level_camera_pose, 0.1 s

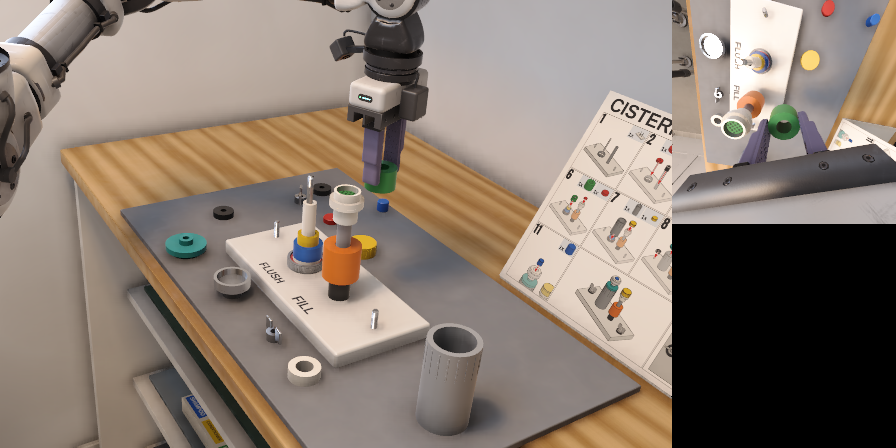R 85 405 918, 0 100 0, 55 0 84, 39. Base. Camera 595, 3 47 88, 100 -7 0
R521601479500600500555500584039 B500500500

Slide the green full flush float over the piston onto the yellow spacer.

R509596482500600500555500584033
